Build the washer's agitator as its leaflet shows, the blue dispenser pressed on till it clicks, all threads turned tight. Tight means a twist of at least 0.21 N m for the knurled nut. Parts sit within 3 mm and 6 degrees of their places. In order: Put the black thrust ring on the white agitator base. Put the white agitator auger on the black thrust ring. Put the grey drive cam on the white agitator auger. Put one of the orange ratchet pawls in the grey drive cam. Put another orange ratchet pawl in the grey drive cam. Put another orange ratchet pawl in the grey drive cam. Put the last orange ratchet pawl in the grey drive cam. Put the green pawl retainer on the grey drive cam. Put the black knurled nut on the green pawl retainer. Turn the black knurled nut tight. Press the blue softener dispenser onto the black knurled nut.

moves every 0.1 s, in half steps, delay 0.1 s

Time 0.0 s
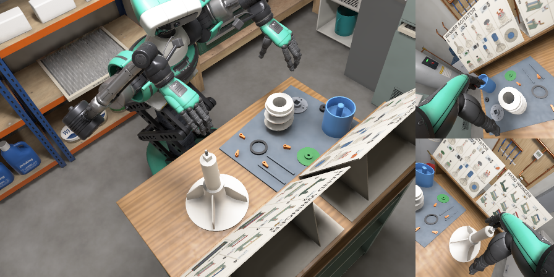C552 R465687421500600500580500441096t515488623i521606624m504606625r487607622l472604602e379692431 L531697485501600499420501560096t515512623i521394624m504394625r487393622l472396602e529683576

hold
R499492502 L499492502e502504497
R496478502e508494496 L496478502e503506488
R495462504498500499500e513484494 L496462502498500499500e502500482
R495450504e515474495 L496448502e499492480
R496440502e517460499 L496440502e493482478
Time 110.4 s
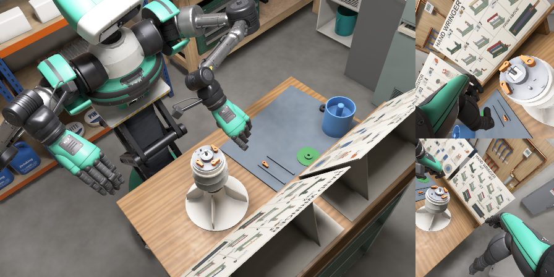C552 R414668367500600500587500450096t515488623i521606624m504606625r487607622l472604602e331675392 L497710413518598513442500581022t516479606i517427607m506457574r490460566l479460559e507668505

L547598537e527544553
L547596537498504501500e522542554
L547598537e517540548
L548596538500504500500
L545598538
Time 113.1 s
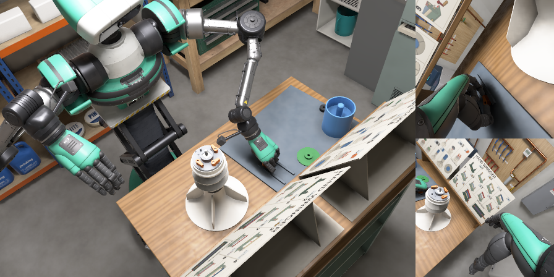C552 R414668367500600500587500450096t515488623i521606624m504606625r487607622l472604602e331675392 L518767429519598509446503584013t517474607i517435608m506457574r490460566l479460559e513693525

Lt501496498i501504498m500500497r500500497l500500498
Lt501494498i501506497
Lm500500497r500500497l501500497
Lt500494498i501508497m500500497r500500497
Lm500500497r500500497l501499498
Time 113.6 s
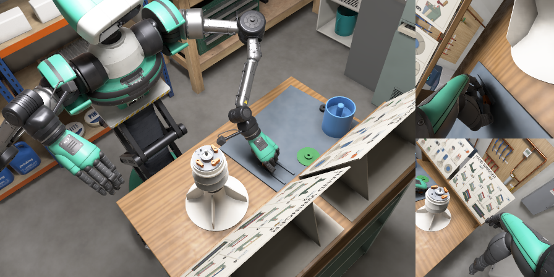C552 R414668367500600500587500450096t515488623i521606624m504606625r487607622l472604602e331675392 L518767429519598509446503584011t518472606i518436607m507457570r490460562l479460556e513693525

Lm500500497r500500497l500500498
Lm500500497r500500497l500500498
L500496500
L499468498502498503500m500500497r500499498l500499498
L496434495505502503500e503466500
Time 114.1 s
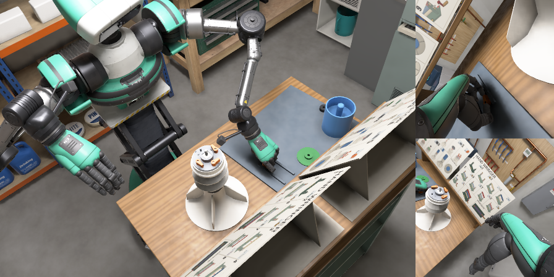C552 R414668367500600500587500450096t515488623i521606624m504606625r487607622l472604602e331675392 L518766429518598510446502584011t518472607i518435608m507457566r491460558l479460553e513692525

L485406491504518502500e503456510
L473398486503534500500m500499498r499499499l500499498e502456516
L464394483500544500500e501460517
L458392480500548500500
L460392478500550500500m500499500r500499499
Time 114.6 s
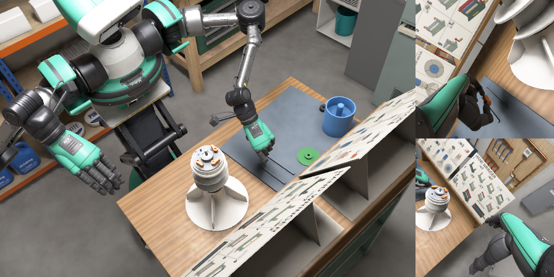C552 R414668367500600500587500450096t515488623i521606624m504606625r487607622l472604602e331676392 L511741426520598506470500595011t518472607i518436608m507456563r490459557l478458551e513682528

L460390478500550500500
L460392478500550500500
L460390478500548500500e495462491
L460390478500548500500
L460392478501548502500
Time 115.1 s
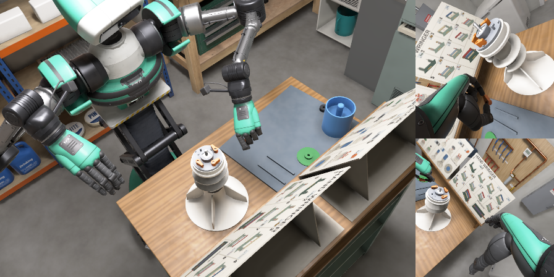C552 R414667367500600500587500450096t515488623i521606624m504606625r487607622l472604602e331675392 L501714420522597497512500599012t518472607i518436608m507455563r490458556l478458551e512673527

L456402476501550502500
L452408475501550502500
L442426469500550500500
L430444464500550500500e484480441
L418468455500548500500
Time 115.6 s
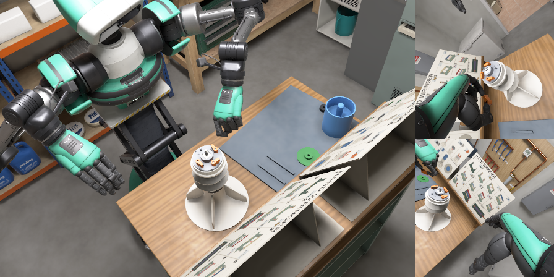C552 R414668367500600500587500450096t515488623i521606624m504606625r487607622l472604602e331675392 L488693413519598489553499585012t518472607i518436608m507455563r490458556l478458551e510668516

L409484450500548500500
L409500450501544502500
L420510457501540502500
L450530473500524500500e486512463
L480544491e499512493
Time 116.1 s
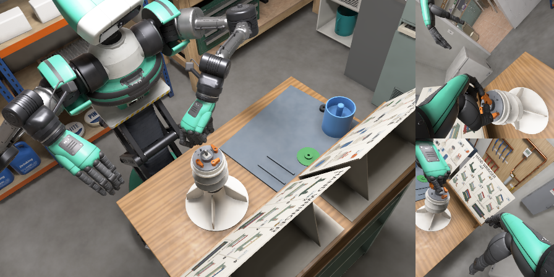C552 R414668367500600500587500450096t515488623i521606624m504606625r487607622l472604602e331675392 L468694402514598484578499562012t518472607i518436608m507455563r490458556l478458551e504669499

L498536501
L501518502498500501500t499497498i501506498r500499499
Lt499499499i501504499r500499500l500500501
L500500500m500501501r500500501
Lm500501502r500501502l500501502
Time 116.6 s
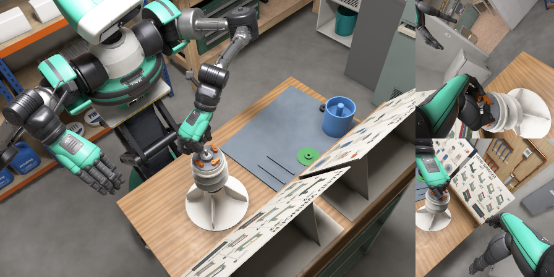C552 R414668367500600500587500450096t515488623i521606624m504606625r487607622l472604602e331675392 L467699401514598483579499562012t517472607i518436608m507455563r490457556l478458551e505670499

hold
hold
L500500500502500499500
L500500500508506494500
L499500498514512489500
L499502498513510490500
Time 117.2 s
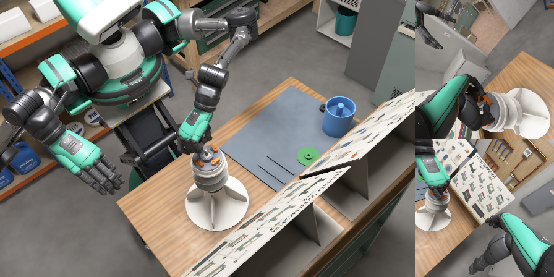C552 R414668367500600500587500450096t515488623i521606624m504606625r487607622l472604602e331675392 L468699402516598486580495560011t517472607i518436608m507456565r490458558l478459553e503669497

L499504498
L501506502
L500506503
L500506503
L500508500
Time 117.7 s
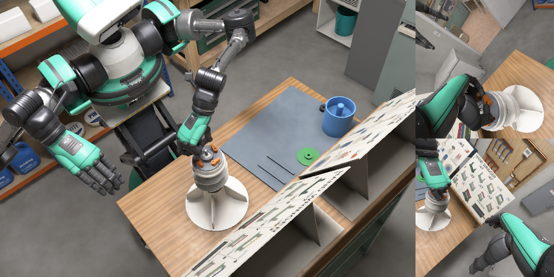C552 R414668367500600500587500450096t515488623i521606624m504606625r487607622l472604602e331675392 L468700402519598490582490557011t517472607i518436608m507456565r490458558l478459553e502669495

L500508500
L500508500
hold
L500502500
hold
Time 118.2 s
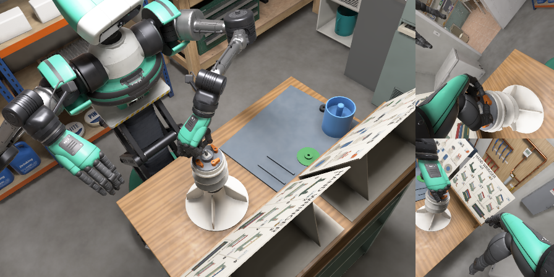C552 R414668367500600500587500450096t515488623i521606624m504606625r487607622l472604602e331675392 L468702402519598490582490557011t517472607i518436608m507456565r490458558l478459553e503670496

hold
L500502500t500499499i500502499
Lt500501500i500501500
Li500499500
Lt500502500i500498500
Lt500503500i500497500
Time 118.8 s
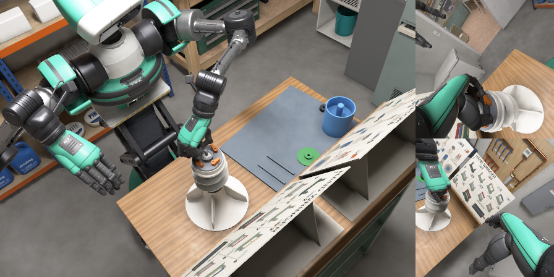C552 R414668367500600500587500450096t515488623i521606624m504606625r487607622l472604602e331675392 L468702401519598490582490557013t517473607i518435608m507456565r490458558l478459553e503670495

Lt500503500i500497500
Lt499503500i499495500m500501504r500501503l500500502
Lm500500506r500501504l500500503
Lm500500506r500500504l500501503
L500478503m500500505r500500504l500500503
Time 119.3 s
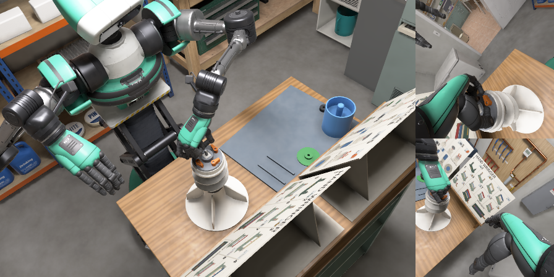C552 R414668367500600500587500450096t515488623i521606624m504606625r487607622l472604602e331675392 L468702401519598490582490557020t516477607i517429608m507456570r490459562l478460555e503670495

L500440500t501500499r500500502
L500426500m500500502r500500502l501500502
L497454500r500501502l501501503
L498486501r500500502l501500501
Lr500500501l500501501
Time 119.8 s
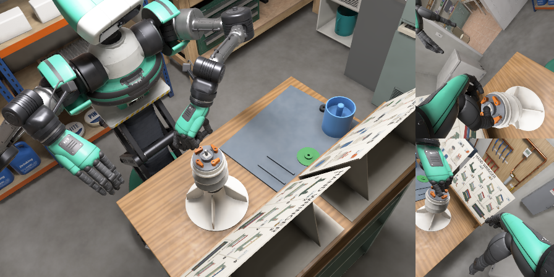C552 R414668367500600500587500450096t515488623i521606624m504606625r487607622l472604602e331675392 L467692402519598490582490557020t517477606i517429608m507456574r490460565l479460559e501666494

hold
L500500500498498501500t500502500i500498499
L500498497492484506500e509496518
L502496496487468510500i500498500
L502496493488450507500
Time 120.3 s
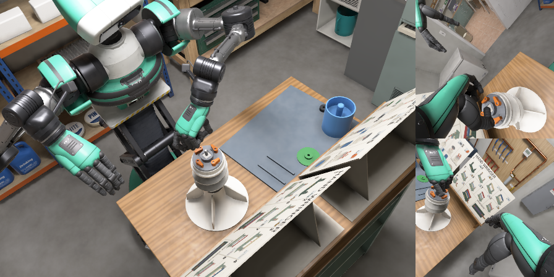C552 R414668367500600500587500450096t515488623i521606624m504606625r487607622l472604602e331676392 L468692401517598487576496565022t517479606i517427607m507456574r490459566l478461559e502666497

L500496490492438499500
L497496487495432497500
L498496484495432494500e479448499
L498496484495432494500
L499496486497432492500
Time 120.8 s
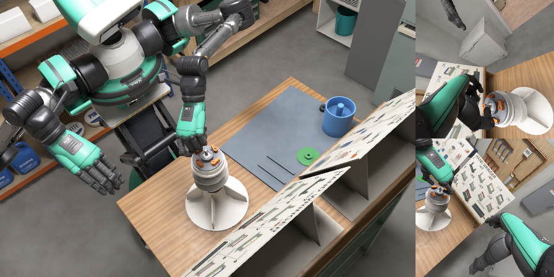C552 R414668367500600500587500450096t515488623i521606624m504606625r487607622l472604602e331675392 L468691398524597493529499596023t517479606i517427608m507456574r490459566l478461559e499656499

L500500487499432493500
L500498484502432493500
L502498483502430493500e440462453
L502496483501430492500
L500496484501432492500
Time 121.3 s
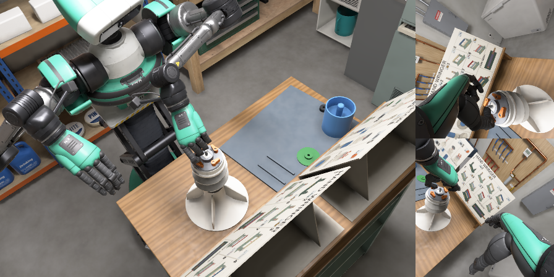C552 R414668367500600500587500450096t515488623i521606624m504606625r487607622l472604602e331675392 L469690395528595510471499596023t517479606i517427608m507456574r490459566l478461559e487647489

L499500486502434493500
L501508489502444493500
L501516492501460494500
L500516497502478496500
L500510500
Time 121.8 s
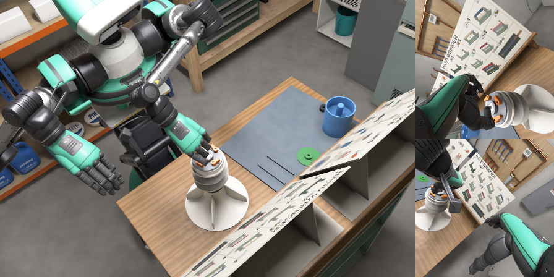C552 R414668367500600500587500450096t515488623i521606624m504606625r487607622l472604602e331675392 L469693392526594523435500576023t517479606i517427608m507456574r490459566l478461559e475648479

hold
hold
hold
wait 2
L500524500e502502503
L501546502e510510503
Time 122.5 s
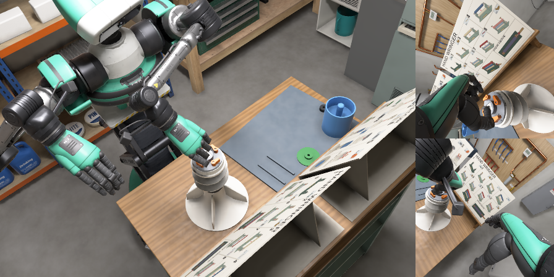C552 R414668367500600500587500450096t515488623i521606624m504606625r487607622l472604602e331675392 L469694392526594523434500575023t517479606i517427608m507456574r490459566l478461559e475648478

L500552503e509512498
L500540500t500497501i500503500
L500526500t500495500i500505500
L498512501498502501500i500505500
Lt500497500i501505500
